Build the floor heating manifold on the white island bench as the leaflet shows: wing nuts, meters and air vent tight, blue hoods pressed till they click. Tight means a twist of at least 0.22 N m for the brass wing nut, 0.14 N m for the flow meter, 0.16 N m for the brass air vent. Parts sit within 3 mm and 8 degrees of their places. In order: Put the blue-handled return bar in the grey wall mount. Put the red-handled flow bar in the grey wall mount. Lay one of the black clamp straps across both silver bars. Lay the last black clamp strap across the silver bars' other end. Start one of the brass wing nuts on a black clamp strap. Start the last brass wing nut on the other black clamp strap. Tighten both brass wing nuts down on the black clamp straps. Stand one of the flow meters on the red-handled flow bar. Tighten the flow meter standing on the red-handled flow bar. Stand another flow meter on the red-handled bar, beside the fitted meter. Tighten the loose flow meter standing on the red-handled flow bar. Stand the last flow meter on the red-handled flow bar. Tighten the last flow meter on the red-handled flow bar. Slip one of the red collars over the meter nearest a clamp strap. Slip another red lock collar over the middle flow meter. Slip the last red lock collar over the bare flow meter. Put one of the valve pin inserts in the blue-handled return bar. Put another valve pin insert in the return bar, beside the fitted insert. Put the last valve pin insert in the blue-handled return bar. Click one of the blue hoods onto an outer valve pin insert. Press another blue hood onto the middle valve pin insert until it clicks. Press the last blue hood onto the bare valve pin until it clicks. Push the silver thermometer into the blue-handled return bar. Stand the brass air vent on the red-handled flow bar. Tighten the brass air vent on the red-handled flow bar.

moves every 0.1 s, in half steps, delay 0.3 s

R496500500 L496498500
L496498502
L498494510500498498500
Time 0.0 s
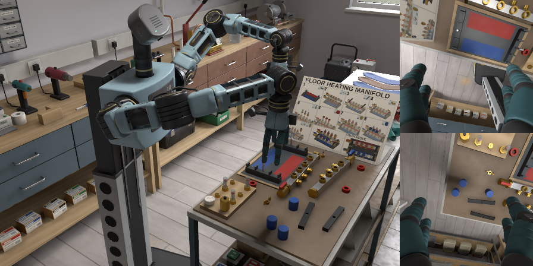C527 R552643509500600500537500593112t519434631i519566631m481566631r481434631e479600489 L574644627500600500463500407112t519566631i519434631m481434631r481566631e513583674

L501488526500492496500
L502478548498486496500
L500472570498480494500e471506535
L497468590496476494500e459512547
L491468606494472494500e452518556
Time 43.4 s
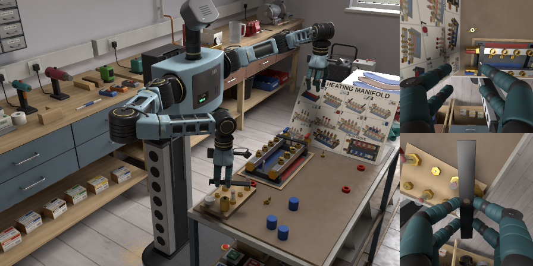C527 R513684528500600499483499401013t519486630i519515631m481515630r481486630e437624518 L614639630500600500441500419041t519528631i519472631m481472631r481528631e592612698

hold
hold
R517498527500506500500
R538496555500514500500
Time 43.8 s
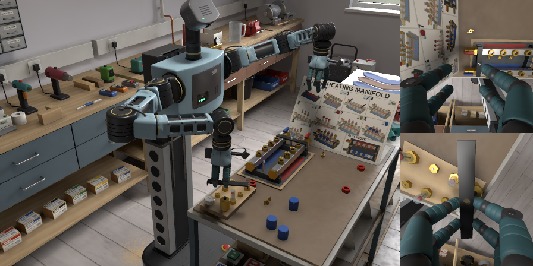C527 R512684528500600499483499401013t519486630i519515630m481515630r481486630e437624519 L614639630500600500441500420041t519528631i519472631m481472631r481528631e593612698

R563496590500522500500
R582496611500528500500
R590496627500530500500e644478489
R594498633500532500500
R594500635500534500500
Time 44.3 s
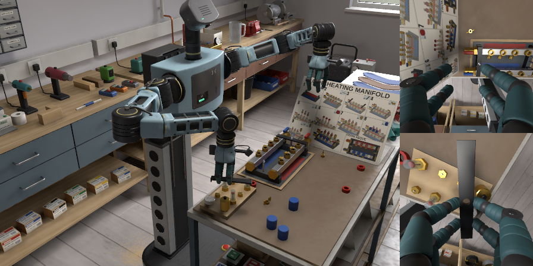C527 R519683536500600499476499403013t519486630i519515630m481515630r481486630e448622516 L614639630500600500441500420041t519528631i519472631m481472631r481528631e592612698

R592504637500534498500
R592510635500534498500
R590516631500532498500
R576526610500526498500
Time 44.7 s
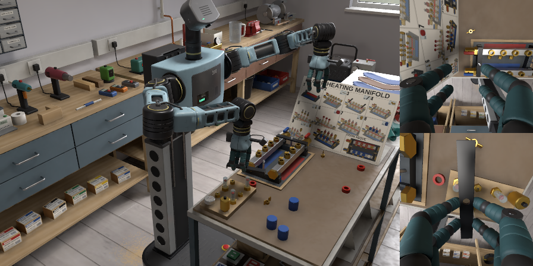C527 R534683556498600499459498409013t519486630i519515630m481515630r481486630e474619517 L614639630500600500441500420041t519528631i519472631m481472631r481528631e592612698

R557534584500520498500
R534530551
hold
hold
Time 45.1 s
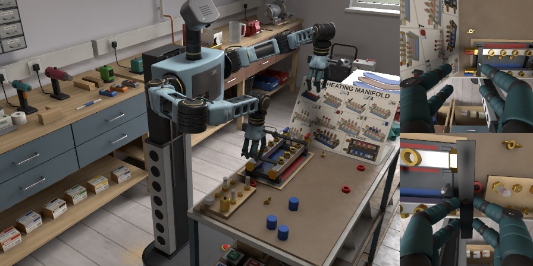C527 R548686576498600498444497417013t519486630i519515630m481515630r481486630e495621526 L614639630500600500441500420041t519528631i519472631m481472631r481528631e592612698

R498500500502502498500
hold
R498498500
R498504500500500498500
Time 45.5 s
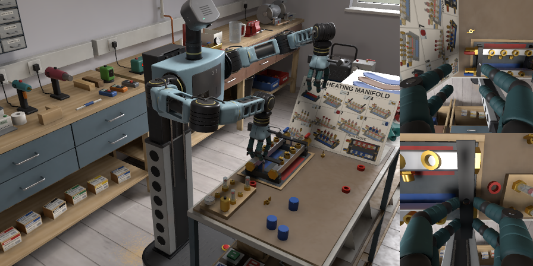C527 R551689581498600498441497419013t519486630i519515630m481515630r481486630e498622528 L614639630500600500441500420041t519528631i519472631m481472631r481528631e592612698

R500510498
R500518498
R500522498500502498500
R498518500
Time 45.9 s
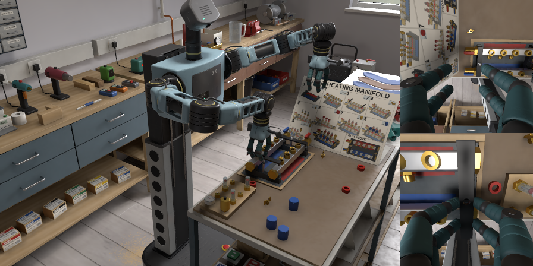C527 R551690581499600499441498419013t519486630i519515630m481515630r481486630e498623528 L614639630500600500441500420041t519528631i519472631m481472631r481528631e592612698

R498512500
hold
hold
hold
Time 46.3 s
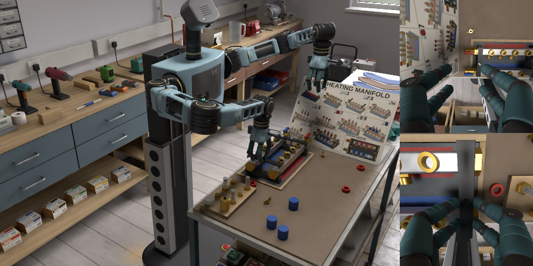C527 R552693580499600499440499420013t519486630i519515630m481515630r481486630e498624528 L614639630500600500441500420041t519528631i519472631m481472631r481528631e592612698

hold
hold
R496500498
hold
R494500498
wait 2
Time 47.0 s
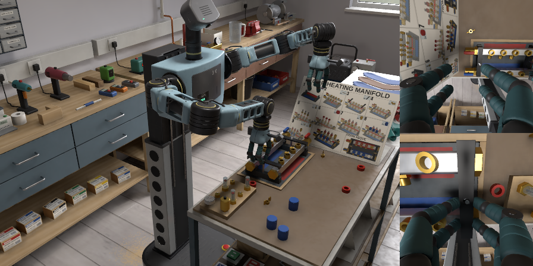C527 R552693580500600499440499420013t519486630i519515630m481515630r481486630e498624528 L614639630500600500441500420041t519528631i519472631m481472631r481528631e592612698

hold
R498504498
R498510498t500517492i500468480m500470482r500529483
R498510500t500506498i500488495m500489496r500511496
Rt500499500i500501500m500501500r500499500
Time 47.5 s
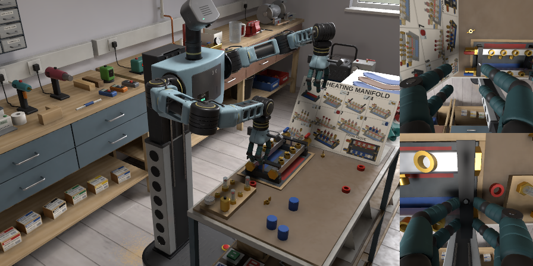C527 R551694580500600499440499420013t519486630i519515630m481515630r481486630e498624528 L614639630500600500441500420041t519528631i519472631m481472631r481528631e592612698

R498502500t500497500i500504500m500503500r500497500
Rt500496500i500504500m500504500r500496500
hold
Rt500499500m500503500
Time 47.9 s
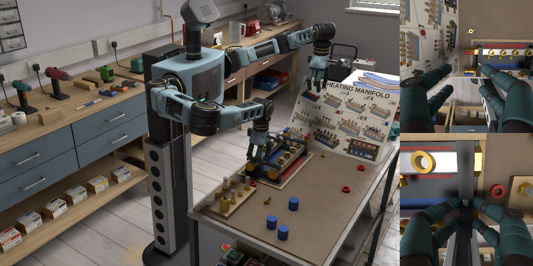C527 R551695580499600499440499420018t519483630i519517631m481517630r481483630e498625528 L614639630500600500441500420041t519528631i519472631m481472631r481528631e592612698

Rm500503500
hold
hold
Rt500496500i500505500m500505501r500496500
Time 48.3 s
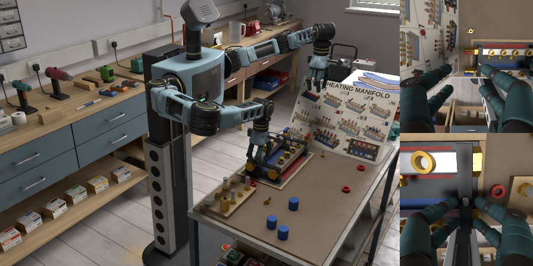C527 R551695580499600499440499420023t519481630i519520631m481520630r481480630e498625528 L614639630500600500441500420041t519528631i519472631m481472631r481528631e592612698

Rt500495501
Rr500496501
Rt500497501
hold
Rr500499500
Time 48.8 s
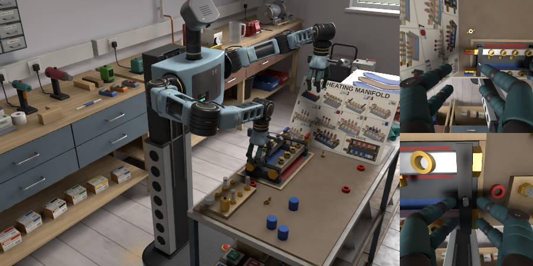C527 R551695580500600499440499420032t519476631i519524631m481524631r481477631e498625528 L614639630500600500441500420041t519528631i519472631m481472631r481528631e592612698

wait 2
R498472488500486500500
R499448468500470500500t500505500i500496500m500496500r500505500
R502444430500434500500e459470475
R503462394502402502500t500505500m500496500e445480468
R504492364502374502500t500504500i500496500m500496500r500505500
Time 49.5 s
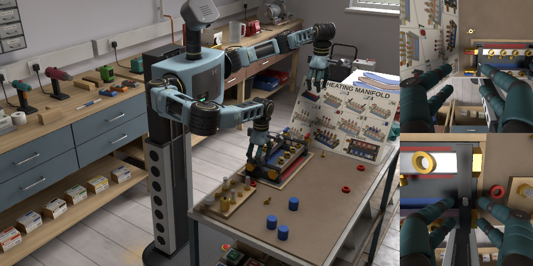C527 R552692579500600499445499417032t519476631i519524631m481524631r481476631e497624527 L614639630500600500441500420041t519528631i519472631m481472631r481528631e592612698

R505520350502360502500t500503500i500496500m500496500
R505542350502358500500t500504499i500496499m500495499r500505499
R505552358500366500500t500510496i500486495m500486495r500515494
R502550382500388498500t500503499i500497499m500497499r500504499
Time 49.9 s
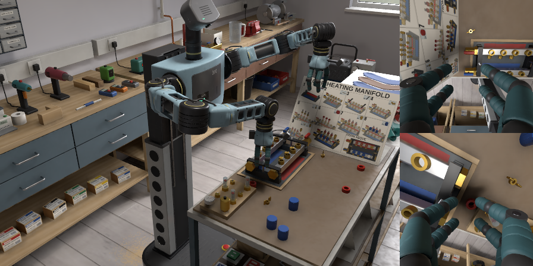C527 R553689560500600500501500400021t519482631i519519631m481519631r481482631e487622522 L614639630500600500441500420041t519528631i519472631m481472631r481528631e592612698

R501542410500414498500t500498501i500501501m500502501r500497501
R500528444500446498500
Ri500504502
hold
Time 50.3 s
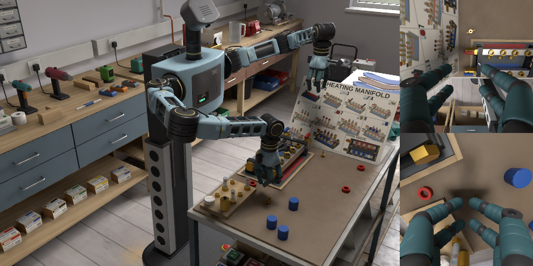C527 R554696540500600501562501421010t519487630i519513629m481513629r481489629e481626519 L614639630500600500441500420041t519528631i519472631m481472631r481528631e592612698

hold
hold
hold
R498524502498500500500
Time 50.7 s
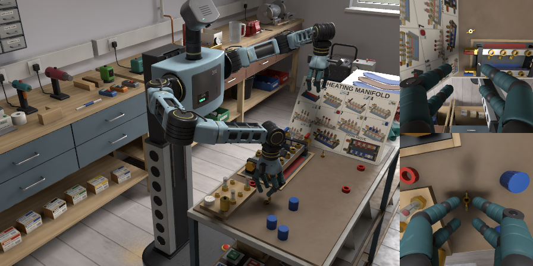C527 R554698536500600500571500429017t519483631i519517631m481517631r481483631e480627519 L614639630500600500441500420041t519528631i519472631m481472631r481528631e592612698

R498546502
R498562502
R498558502t500505500i500496500m500496500r500504500
R498542502
R498524502t500505500i500496500m500496500r500504500
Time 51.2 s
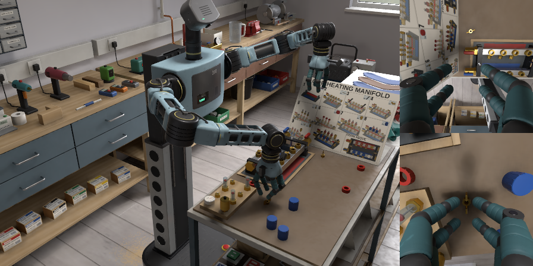C527 R554704536500600500571500429017t519483631i519517631m481517631r481483631e482629519 L614639630500600500441500420041t519528631i519472631m481472631r481528631e592612698

Rt500505500i500496500m500496500r500504500
R498504500t500505500i500496500m500496500r500504500
Rt500505500i500496500m500496500r500504500
Rt500505500i500496500m500496500r500504500
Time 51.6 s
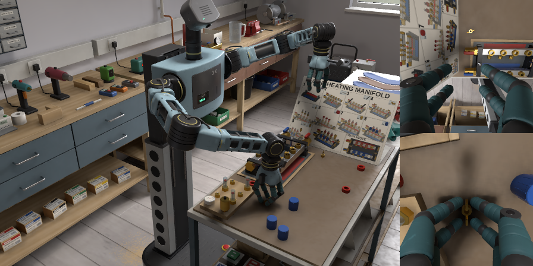C527 R554709537500600500571500429008t519489631i519513631m481513631r481487631e482632520 L614639630500600500441500420041t519528631i519472631m481472631r481528631e592612698

Rt499500500i500501500m500496500r500504500
Rt500499500m500496500r500505500
Rt500507497i500491496m500492497r500508497
Rt500518491i500475487m500477487r500523487
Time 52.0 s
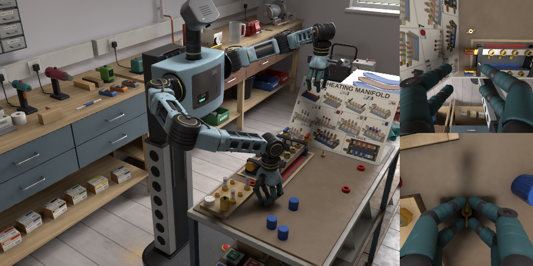C527 R554710537500600500571500429002t519493632i519510631m481509631r481491631e482632520 L614639630500600500441500420041t519528631i519472631m481472631r481528631e592612698

R498484504500496500500t500526483i500463474m500465473r500535473
R498454514500488500500t500527482i500461471m500463470r500537470e500472498
R499426538500466500500e504464500
R500410574500438500500t500525483e516458503
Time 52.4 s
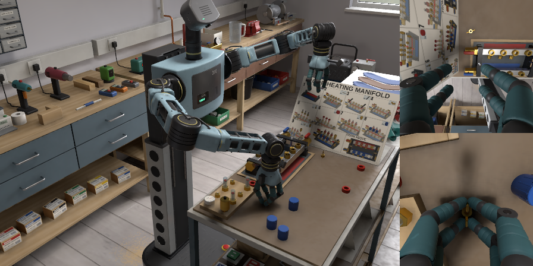C527 R554709537500600500571500430000t519495630i519509630m481507631r481493631e482632520 L614639630500600500441500420041t519528631i519472631m481472631r481528631e592612698

R501412606502410502500
R502422634502388502500
R503438646502376504500
R503454646504374504500
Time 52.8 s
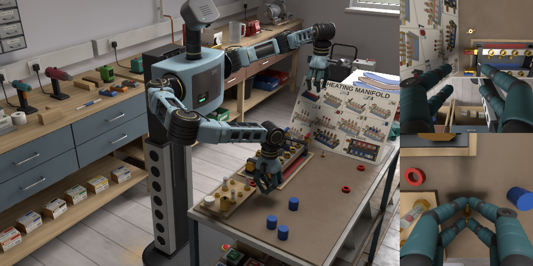C527 R554697545501600500587499451000t519495630i519508630m481507630r481493630e484626520 L614639630500600500441500420041t519528631i519472631m481472631r481528631e592611698

R500468632504386504500
R499480606504408502500
R498488574504436502500
R497494540502464500500
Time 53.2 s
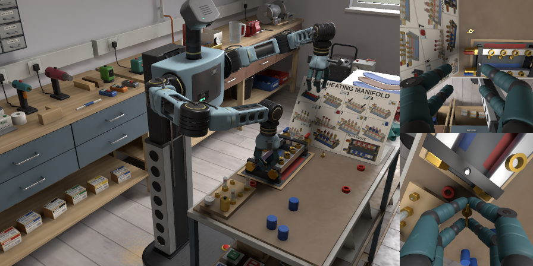C527 R555689568499600500599501515000t519495630i519508630m481507630r481493630e493623525 L614639630500600500441500420041t519528631i519472631m481472631r481528631e592611698

R497496518
hold
hold
hold
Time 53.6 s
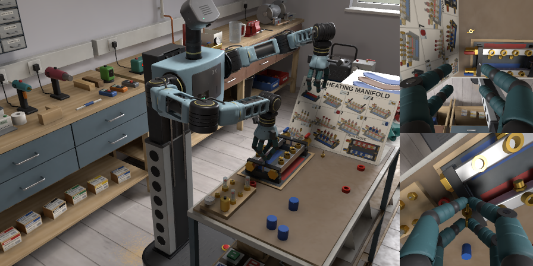C527 R555687577498600501591502542000t519495630i519508630m481507630r481493630e498623528 L614639630500600500441500420041t519528631i519472631m481472631r481528631e592611698

R498506500504500500500
R498512500
R498512498
R498508498
hold
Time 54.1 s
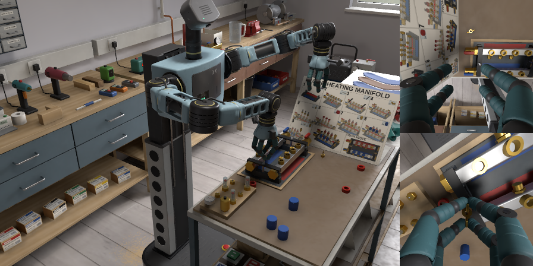C527 R555688577498600502591501542000t519495630i519508630m481507630r481493630e498623528 L614639630500600500441500420041t519528631i519472631m481472631r481528631e592611698

R496502500
R496502502
R496502500i500462470r500536472
R496502498
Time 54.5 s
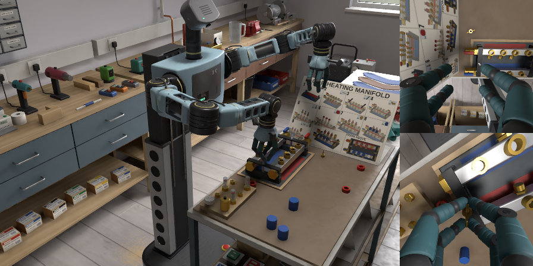C527 R556689577498600503591501542000t519495630i519508630m481507630r481493630e498624528 L614639630500600500441500420041t519528631i519472631m481472631r481528631e592611698

hold
R498502498
R498504500
hold
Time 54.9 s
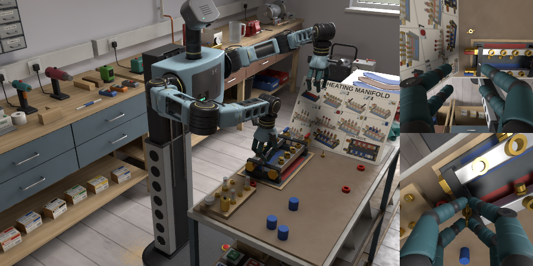C527 R555690577498600502591501542000t519495630i519508630m481507630r481493630e498624528 L614639630500600500441500420041t519528631i519472631m481472631r481528631e592611698

hold
hold
hold
R498506500
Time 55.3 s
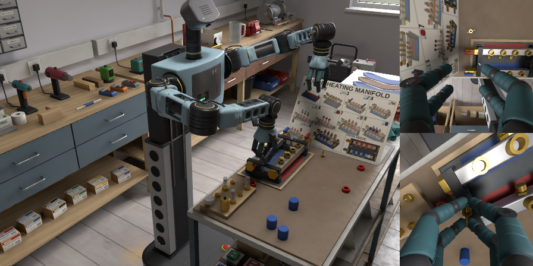C527 R555690577498600502591501542000t519495630i519508630m481507630r481493630e498624528 L614639630500600500441500420041t519528631i519472631m481472631r481528631e592611698

R498514500500508500500
R498514500500548500500e502502502
R496508500500596500500e498500498
R496502502500632498500e494496496
R498500502500650498500
R498500502502656498500
